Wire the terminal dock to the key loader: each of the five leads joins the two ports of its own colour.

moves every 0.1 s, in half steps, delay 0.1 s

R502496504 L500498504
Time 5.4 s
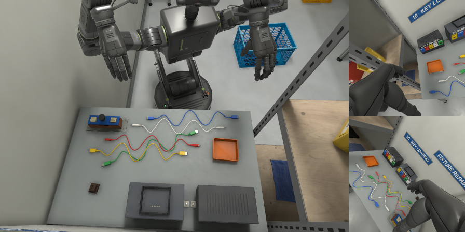C563 R454636374500600500532500405096t515488623i521606624m504606625r487607622l472604602e410652421 L567642375500600500468500595096t515512623i521394624m504394625r487393622l472396602e602632453

R500494504 L500494504
R501484506e498490502 L501484506e496492500
R499472508498500500500e498478504 L501472508498500500500e494480503
R501460510e499466506 L499460510e493468507
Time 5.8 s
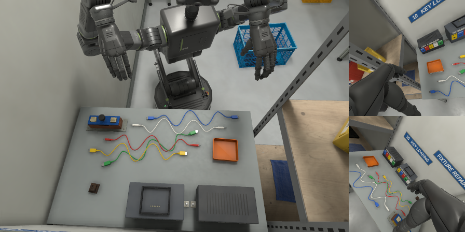C563 R454634375500600500532500405096t515488623i521606624m504606625r487607622l472604602e410650421 L567639375500600500468500595096t515512623i521394624m504394625r487393622l472396602e601630453

R501454508498500500500e500460504 L501454508e488462505
R501446506e502452504 L501444506e483454506
R500440504e506448503 L500440504e479450506
R500442502e506448503 L500442502e479450508
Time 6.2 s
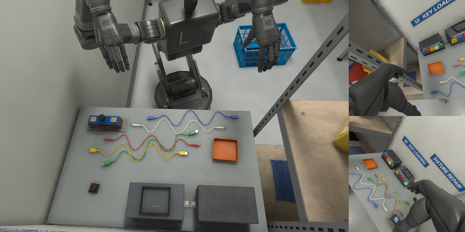C563 R454624376500600499532499405096t515488623i521606624m504606625r487607622l472604602e411640422 L566629376500600500468500595096t515512623i521394624m504394625r487393622l472396602e599622455

R502448502e504450504 L502448502e485452508
R502448502e503450506 L504450502e487452507
R502448502e501450508 L502448502498500500500e487450507
R502448504e501450508 L500450502e485452508
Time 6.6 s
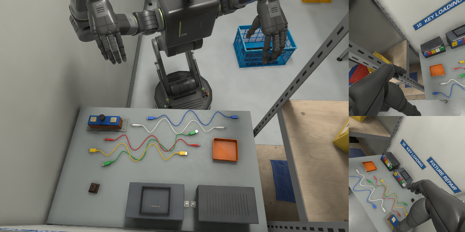C563 R454614376500600499532499405096t515488623i521606624m504606625r487607622l472604602e411630423 L566619376500600499468501595096t515512623i521394624m504394625r487393622l472396602e596612456

R502452502e501454506 L502454502e486456505
R502452502e503454506 L502452502e484454506
R502454502e501456506 L502454502e486456505
R502454502e501456506 L502454502e486456505
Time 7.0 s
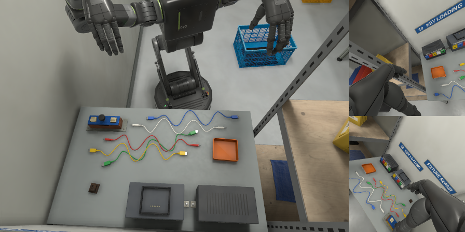C563 R454605375500600499532499405096t515488623i521606624m504606625r487607622l472604602e412621424 L566610376500600499468501595096t515512623i521394624m504394625r487393622l472396602e593604458

R502454502e500456504 L502458502e488458503
R502456502e500458504 L502458502e488458503
R502456502e500458504 L502458502e488458503
R502456502e502458504 L502456502e486458501
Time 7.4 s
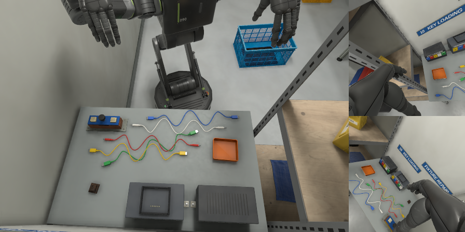C563 R454597375500600499532500405096t515488623i521606624m504606625r487607622l472604602e412613425 L566602376500600499468501595096t515512623i521394624m504394625r487393622l472396602e591596459

R502454502e502458502 L502456502500500500500e486458501
R502458502e500460502 L502458504e490458501
R502458502e500458502 L502460502e492458501
R504454502e502456502 L502454502500500500500e488456501
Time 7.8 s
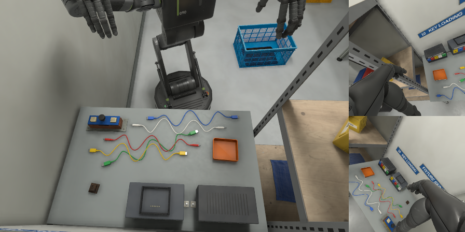C563 R454589375500600500532500405096t515488623i521606624m504606625r487607622l472604602e413605426 L566595376500600499468501595096t515512623i521394624m504394625r487393622l472396602e589588459

R504452502500500500500e502456502 L502456502e490456501
R502456502e502458500 L502456502e492458501
R502454502e502458500 L504456502500500500500e492456501
R502454502e502458498 L502454502e492456499
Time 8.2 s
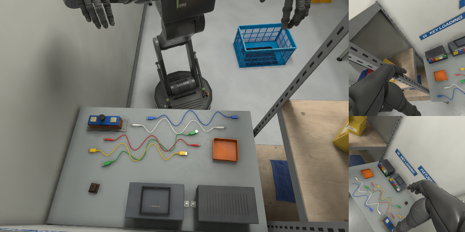C563 R454581375500600500532500405096t515488623i521606624m504606625r487607622l472604602e413597426 L566586375500600500468500595096t515512623i521394624m504394625r487393622l472396602e588580459

R502458502e502460498 L502458502e496456500
R502464502e496466498 L502466502e504460500
R502474502e496476496 L502476504e506470499
R502484504e500488496 L504486504e506484495
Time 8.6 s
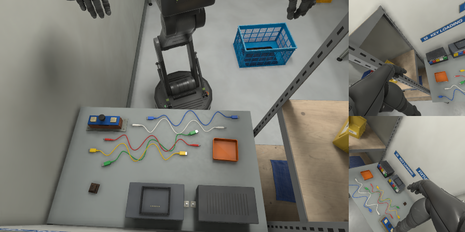C563 R454574374500600500532500405096t515488623i521606624m504606625r487607622l472604602e413590425 L567580375500600500468500595096t515512623i521394624m504394625r487393622l472396602e588572460

hold
hold
R500496504
hold
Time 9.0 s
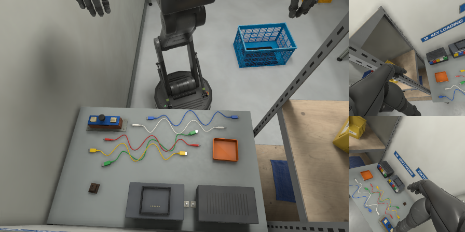C563 R454574374500600500532500405096t515488623i521606624m504606625r487607622l472604602e413590425 L567580375500600500468500595096t515512623i521394624m504394625r487393622l472396602e589572459

hold
hold
Li499500500m500508500r500502501
Li497500500m500530494r500525500l501510505
Li495500500m501553474r501555484l504540505
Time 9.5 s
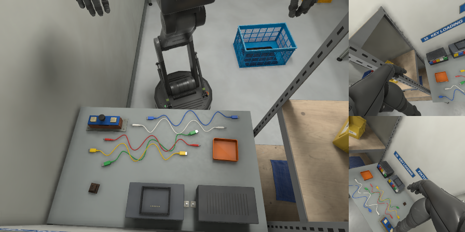C563 R454574374500600500532500405096t515488623i521606624m504606625r487607622l472604602e413590425 L567579375500600500468500595096t515512623i521394624m504398625r487394622l472396602e589572459

L500496504i495500500m502552453r502560458l507562484
Lm502531456r502540446l506553457
Lm501510474l503526455
Ll500503472
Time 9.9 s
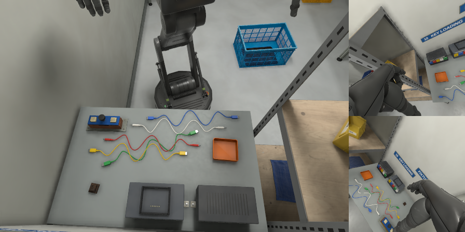C563 R454574374500600500532500405096t515488623i521606624m504606625r487607622l472604602e413590425 L567579375500600500468500595072t515512623i515395624m506455579r489460576l479462578e589572459

Lm500501498r501500495l500500493
Ll501500498
Ri499500500m500496500 Ll501500498
Ri497500500m500476497r500484501l500495502
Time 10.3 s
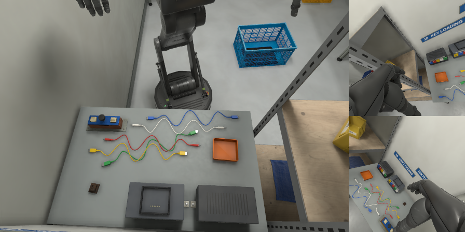C563 R454574374500600500532500405096t515488623i521606624m504606625r487607622l472604602e413590425 L567579375500600500468500595072t515512623i515395624m506457574r490460566l479462562e589572459

Ri496500500m501449480r500456492l502471507
Ri495500500m502444456r502437465l506442491
Rm502464456r503451448l507441464
Rm501487472r502477456l505466455
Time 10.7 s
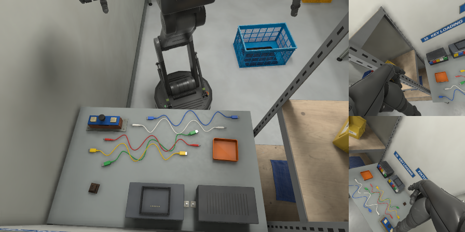C563 R454574374500600500532500405072t515488623i516605624m506546587r489543591l477547595e413590425 L567579375500600500468500595071t515512623i515395624m506457574r491460566l479461560e589572459

Rr501496479l501492465
Rm500499495l500500488
Ri500498501r500501496l501500495 Li500502501
R504500502504502498500t500506502i500488502 L505500506500498504500t500494502i500512502
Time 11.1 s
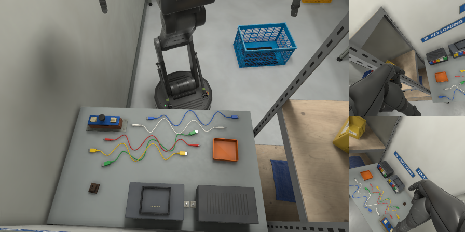C563 R454574374500600500532500405072t515488623i515605624m506544575r490539569l479539562e413590425 L567579375500600500468500595071t515512623i515395624m506457574r491460566l479461560e589572459

R508506499508506495500t500511501i500483501 L511504507503496512500t500489501i500517501
R516512496513510489500t500511501l500500499e500498502 L517510508504492520500t500489501
R521518492518516484500t500512500i500490500e497494506 L523516508505490528500t500488500i500510500
R523524490524520479500t500511500i500489500e497494506 L527520509505486534500t500489500i500511500
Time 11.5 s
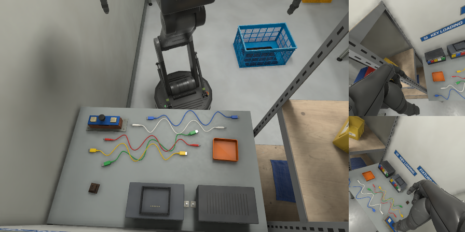C563 R456576373507600507526505404050t515500625i515588625m506543575r490540566l479539560e414589425 L569581376489599502464494593050t515500624i515412625m506457574r491460566l479461560e592573459

R525526489526522477500t500512500i500487500e496494504 L529520511506484538500t500488500i500513500
R527528489528522477500t500512500i500488500e500502500 L527522511506482538500t500488500i500512500
R525528489528522477500t500510500i500488500e503504494 L525522511508480537500t500490500i500512500
R525530487528522477500t500510500i500495500 L523524512510480537500t500490500i500505500
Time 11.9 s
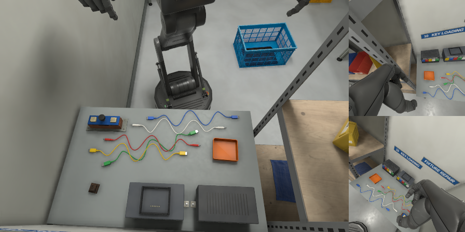C563 R462582371523595523514520403029t515514625i515573625m506543574r490540566l479539560e414589425 L573586377465594503457481588029t515486625i515427625m506457574r491460566l479461560e601578460

R525530487528524477500t500509500i500495500 L523526510510480537500t500491500i500505500
R525530489528524477500t500510500i500497500 L521528510510480537500t500490500i500503500
R527528491530522479500t500509498i501487497m500500499r500500499l500500499 L519526508510480537500t500491498i501513497m500500499r499500499l500500499
R525528491530522479500t500501500i500498500m500501500l500501500 L519526508510480537500t500499500i500502500m500499500r499500500
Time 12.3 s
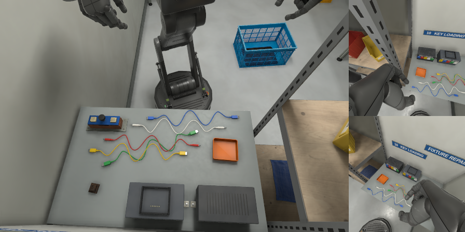C563 R467588369542584535504537407014t515525624i516566625m506543574r490540566l479539560e414592423 L575591378443582503452463580014t515475624i516434625m506457574r490460566l479461560e609584462

R525528491528522479500t500504499i500497499l501500500 L517526508510482535500t500496499i500503499
R525530489528522477500t501516496i501488496m500500498r500500498l500500499 L515528509512482535500t501484496i502512496m500500498r500499498l500499498
R525528489528522479500t500501500i499503500m500499500r500500501l500499500 L513528507512482537500t500499500i499497500m500500501r500500501l501500500
R525528491530522479500i499506502r500500501 L513528505512480537500i499494502m500500501r500500501l500500501
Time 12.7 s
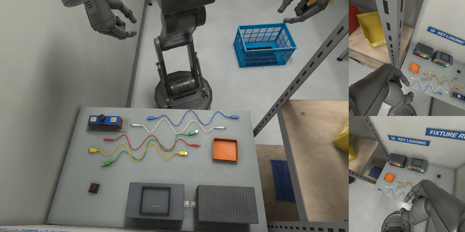C563 R472593366558569542497553416000t516535622i516557622m506543573r490540565l479539559e415596420 L577595379425566501453446570000t516465622i517443622m506456573r490460565l479461558e617591463

R525528493530522479500m500500501l500500501 L515530505512480537500
R525530493530520477500 L513528505512480535500
R523530494530520477500i500501500 L511528507512482537500
R523530492530522479500 L509526505510482537500
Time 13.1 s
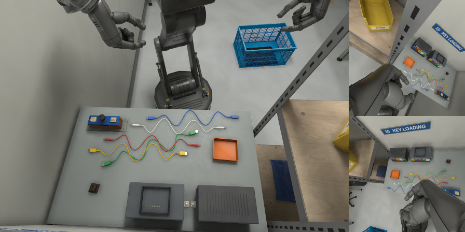C563 R478598364574551545496570429013t515527624i515567626m506543574r490540566l478539560e414602419 L579601379412546494460430559013t515473624i515433626m506456575r490460566l478461560e623599465

R523528494530522479500 L511528505512482537500
R525528493530520479500 L511528505512480535500
R523528494530520479500 L509528505512480537500
R523528494530520479500 L507528505512482537500
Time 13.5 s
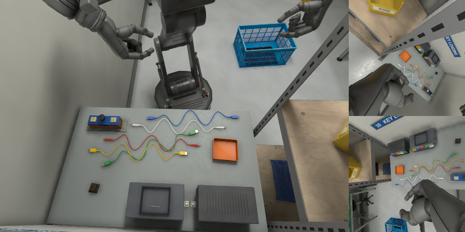C563 R482604362585530542498583445013t515527624i515567625m506543574r490540566l478539560e412607419 L580605379404525485471418549013t515473624i515433626m506456575r490460566l478461560e629608469

R524528496530522479500 L507528505512482537500
R524530496530522479500 L507528505512482535500
R524530496530522479500 L507528505512482537500
R524528496530520479500 L505528506514482537500e521538524
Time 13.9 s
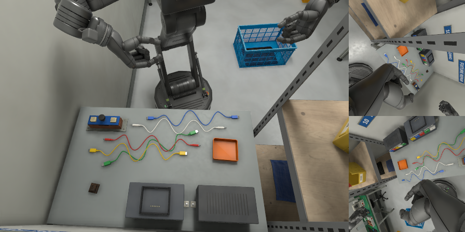C563 R487609360594510533503592462013t515527624i515567625m506543574r490540566l478539560e410613419 L581610378403503475487409539013t515473624i515433626m506456575r490460566l478461560e634617474

R524528498532520479500 L505528506514482537500e519536528
R524528498532520479500 L504526504514482535500
R524528498532520479500 L505526506512482537500
R524526498530520479500 L505526506512482537500
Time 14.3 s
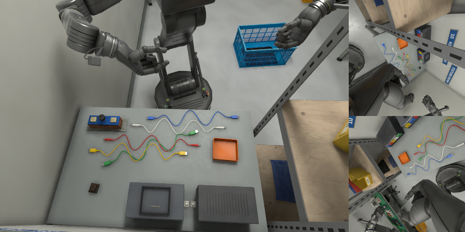C563 R492614359597491521513597481013t515527624i515567625m506543574r490540566l478539560e407619421 L582615378409484463505405530013t515473624i515433626m506456575r490460566l478461560e637624479

R522526496530520481500 L505528506512482537500
R522526498530520481500 L503526506514482535500
R522526498532520479500 L503526506514482537500
R522528500532520479500 L503526506514482537500
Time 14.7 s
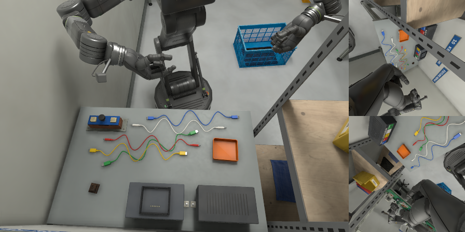C563 R496619357597475504525597499013t515527624i515567625m506543574r490540566l478539560e405623423 L583620378420467450525406523013t515473624i515433626m506456575r490460566l478461560e640631484

R522526500532518479500 L503526506512482537500
R522526500532518481500 L503524506512482535500
R522526500532520481500 L503524506512482535500
R522524500532520479500 L501524506514482537500
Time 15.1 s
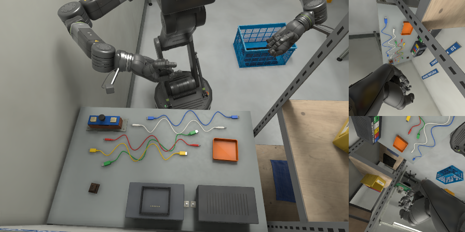C563 R500624355592463485539591515013t515527624i515567625m506543574r490540566l478539560e403627425 L584624378437454438544412520013t515473624i515433626m506456575r490460566l478461560e641637489

R520524502532520479500 L501524506514482537500
R520524502532518479500 L501524506514482537500
R518524502530518481500 L501522506512484537500
R518524502530520481500 L501524506512484537500
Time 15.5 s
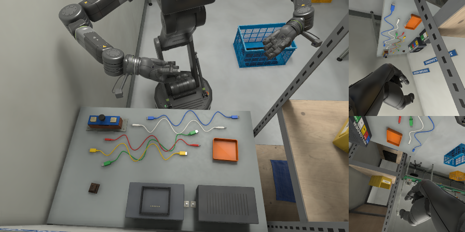C563 R504628354583456465554580527013t515527624i515567625m506543574r490540566l478539560e402631426 L585629378457448427562424518013t515473624i515433626m506456575r490460566l478461560e641643494

R519524504532520479500e495510507 L501524506512482537500
R519524504532520479500e498514504 L503522506514482535500
R517524504532518479500 L501522508514482535500
R513518505525514485500 L501516506509486527500
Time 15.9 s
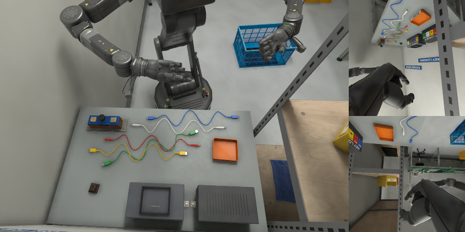C563 R507633354570454446568565534013t515527624i515567625m506543574r490540566l478539560e401634427 L586633379479447418576438520013t515473624i515433626m506456575r490460566l478461560e641648497

R506508503513508493500 L500508504506494516500
R502500502
L500498502500500500500
hold
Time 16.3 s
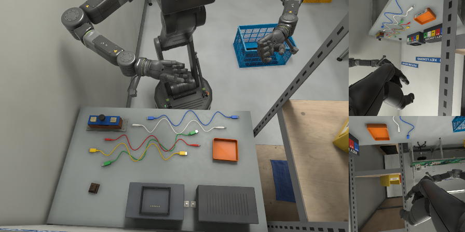C563 R507635353567456440572560535013t515527624i515567625m506543574r490540566l478539560e401635428 L586635379485448416580443521013t515473624i515433626m506456575r490460566l478461560e640650498

hold
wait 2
R500494504 L500496504
R501494506 L501494506
R501494506
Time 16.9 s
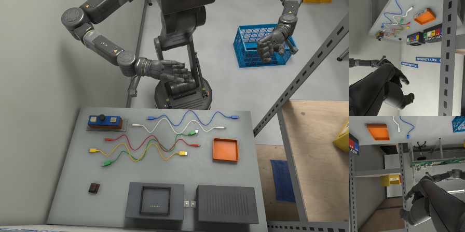C563 R507634354567455441571560535013t515527624i515567625m506543574r490540566l478539560e401635428 L586635379485448416579443521013t515473624i515433626m506456575r490460566l478461560e640650498

hold
hold
hold
R504500502504502496500 L500502502501498506500
R508504501511506493500 L500506504503494514500
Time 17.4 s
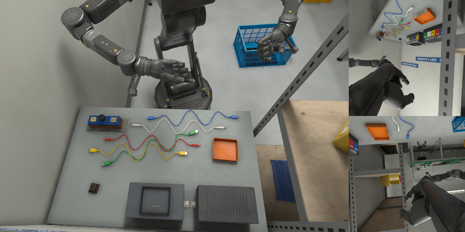C563 R508634354566455440572560535013t515527624i515567625m506543574r490540566l478539560e401635428 L586635379485448416580444521013t515473624i515433626m506456575r490460566l478461560e640650498

R516510500519512490500 L501512506506490521500
R518512500525516487500 L503514506509488527500
R520516502529518485500 L503520506511486533500
R520516502532518483500 L503522506512484537500
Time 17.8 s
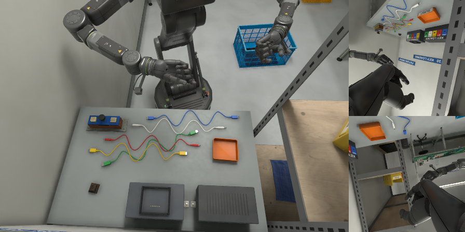C563 R510637353557460428580548537013t515527624i515567625m506543574r490540566l478539560e403639427 L587638380500452413587456524013t515473624i515433626m506456575r490460566l478461560e639655499

R519516504532520483500 L501522508512484539500
R515516505532520483500 L503522508510484537500
R513518507532520483500 L505522506510484537500
R511518505532518481500 L503522506510484537500
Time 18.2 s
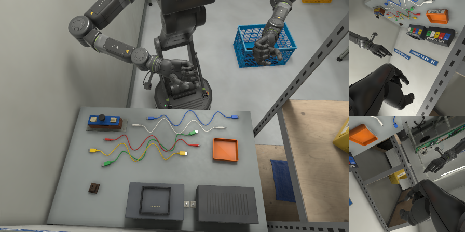C563 R513641352543472414589530534013t515527624i515567625m506543574r490540566l478539560e405646427 L589643380521461410592477531013t515473624i515433626m506456575r490460566l478461560e634664501

R511520505532518479500 L503520506510484537500
R509520505532520479500 L505520508510484537500
R507520507532520479500 L505520508510484537500
R507520507530518479500 L505522508510484539500
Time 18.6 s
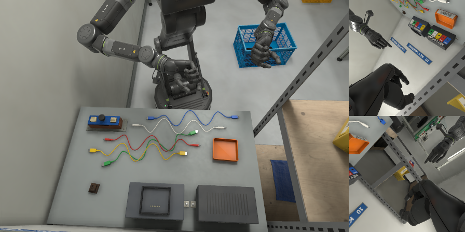C563 R514646353528486405596511527013t515527624i515567625m506543574r490540566l478539560e410656428 L590648381538475411592497540013t515473624i515433626m506456575r490460566l478461560e629673502

R507522507530518477500 L505522508510484539500
R505522508530520477500 L505522506510484537500
R505522508530520475500 L507522505510484537500e458542500
R505522508528520475500 L507520507510484537500e456540499
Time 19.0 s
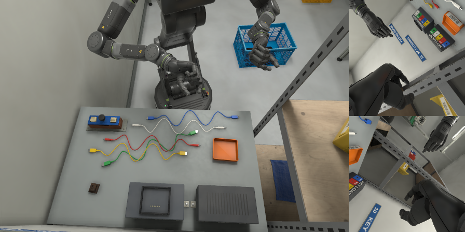C563 R515651354515503401598491515013t515527624i515567625m506543574r490540566l478539560e416668431 L592653382551493415585516550013t515473624i515433626m506456575r490460566l478461560e622681502

R505524508528520475500 L507522507510484537500
R503524508528520477500 L507520507510484537500
R503522508528518477500 L507522507510484537500
R503524508530520475500 L507522507510484539500
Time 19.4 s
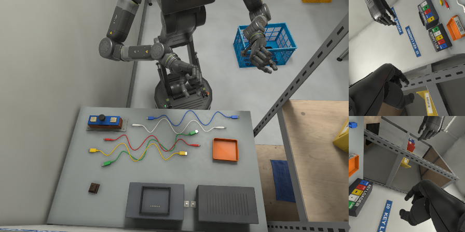C563 R515657355504520402597474499013t515527624i515567625m506543574r490540566l478539560e424679435 L594658383559513421573533560013t515473624i515433626m506456575r490460566l478461560e614687502

R503524508528520475500 L507522507510484537500
R501526508528520475500 L507520507510484537500
R501524508528520475500 L509522507510482537500
R501526508528520475500 L509522507510482537500
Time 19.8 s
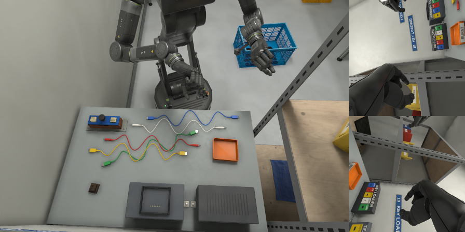C563 R515663356497537407590460481013t515527624i515567625m506543574r490540566l478539560e434687439 L595664385562533429557544569013t515473624i515433626m506456575r490460566l478461560e606692501

R501524508528520475500 L509522507510482537500
R501526508528520475500 L509522507510484537500
R501524508528520475500 L509522507508484537500
R501526508528522475500 L509524507508484537500
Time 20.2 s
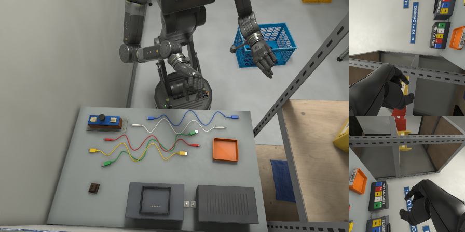C563 R515669357493555417578451461013t515527624i515567625m506543574r490540566l478539560e444693444 L597669386558552438536551578013t515473624i515433626m506456575r490460566l478461560e598695499

R499524508526520477500 L509522507510484537500
R499524508524518479500 L509520507509486533500
R499520506518514484500 L507514505507488525500
R500514504513512487500 L505512506504490520500
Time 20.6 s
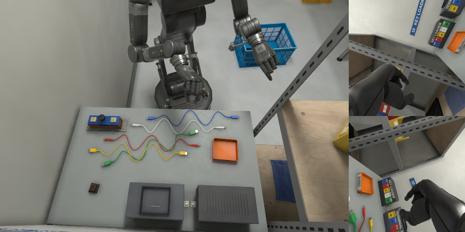C563 R515674359492568427565448445013t515527624i515567625m506543574r490540566l478539560e452696448 L598674388550568447517553583013t515473624i515433626m506456575r490460566l478461560e593697497

R500506502507506493500
hold
hold
hold
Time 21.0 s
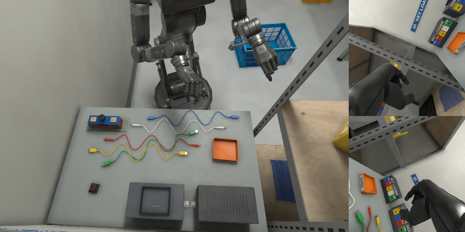C563 R515675359493571430562448441013t515527624i515567625m506543574r490540566l478539560e454697449 L599675388549571449513552584013t515473624i515433626m506456575r490460566l478461560e591697496

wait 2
L500498500
R498498500
hold
L500498500
R500498500
hold
B503498497
B511494489
B523487478
